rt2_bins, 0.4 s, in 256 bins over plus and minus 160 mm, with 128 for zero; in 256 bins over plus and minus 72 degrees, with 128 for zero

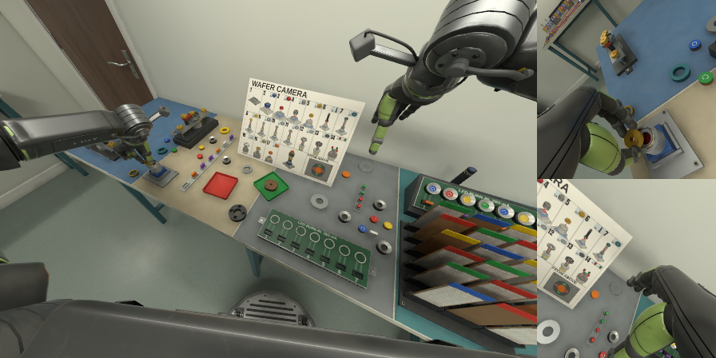R 451 -195 306, 0 0 -100, 94 -33 0, 96, tips 15 -12 123, 21 106 124, 4 106 125, -13 107 122, -28 104 102. L 508 486 98, -2 3 -100, -36 -93 -2, 18, tips 15 -28 125, 24 -62 126, 6 -59 125, -10 -43 56, -22 -42 50. Base. Head 6 50. Camera 98 9 546, 63 6 -77, 10 -99 0

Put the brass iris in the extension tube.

0 129 128 128 128 128 128 0 128 128 128 128 128 128 128 128 128 128 128 128 128 128 128 134 126 123 130 132 128 246 128 130 128 128 126 128 128 127 128 128 128 128 128 128 128 128 128 128 128 128
